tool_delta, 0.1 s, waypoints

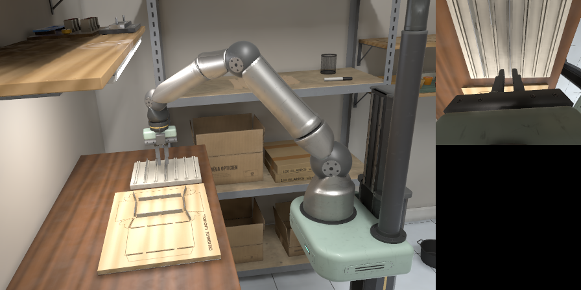R -221 536 1246, 0 100 0, 98 0 18, 16. Base. Camera 1515, -2 36 93, 100 5 0

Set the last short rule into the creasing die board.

R575487501500501502500 B500499500
